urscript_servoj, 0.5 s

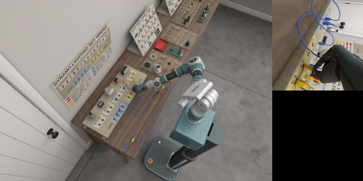R joints 34 65 -78 99 -75 -10 68, 527 -236 43, 82 -14 -56, 16 99 -2, 0, tips 15 39 125, 16 55 126, 6 43 73, -10 40 65, -21 39 59. Torso joints 877. Base. Camera 161 444 1482, 21 -41 -89, -87 -49 2
servoj([0.5883, 1.1405, -1.3638, 1.7234, -1.3116, -0.1813, 1.1944])
rq_move(255)
set_thumb([0.015, 0.039, 0.125])
set_index([0.016, 0.055, 0.126])
set_middle([0.006, 0.043, 0.073])
set_ring([-0.010, 0.040, 0.065])
set_little([-0.021, 0.039, 0.059])
set_torso([0.877])
set_base([0.000, 0.000, 0.0000])

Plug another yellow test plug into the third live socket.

servoj([0.5523, 1.1248, -1.3305, 1.6916, -1.4315, -0.1733, 1.2986])
rq_move(253)
set_thumb([0.017, 0.055, 0.119])
set_index([0.019, 0.039, 0.120])
set_middle([0.006, 0.043, 0.067])
set_ring([-0.010, 0.040, 0.059])
set_little([-0.021, 0.039, 0.054])
